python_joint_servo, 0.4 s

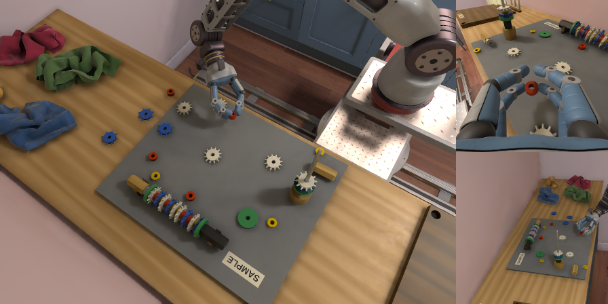R joints 69 53 93 50 85 -63, 628 -382 79, 54 73 -42, 81 -59 0, 5, tips 18 -11 146, 18 10 145, -18 17 147, -18 -19 148. Torso joints 418. Base. Camera 1074 -55 853, -37 -30 -88, -57 82 -4
arm.servo_j([1.207, 0.933, 1.626, 0.870, 1.486, -1.091])
arm.gripper.move(0.005)
arm.move_thumb(0.018, -0.011, 0.146)
arm.move_index(0.018, 0.010, 0.145)
arm.move_middle(-0.018, 0.017, 0.147)
arm.move_ring(-0.018, -0.019, 0.148)
torso.move(0.418)
base.move(0.000, 0.000, 0.000)

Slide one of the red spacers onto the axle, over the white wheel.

arm.servo_j([1.128, 0.726, 1.831, 0.933, 1.454, -1.063])
arm.gripper.move(0.006)
arm.move_index(0.018, 0.011, 0.145)
arm.move_middle(-0.018, 0.012, 0.145)
arm.move_ring(-0.018, -0.011, 0.145)
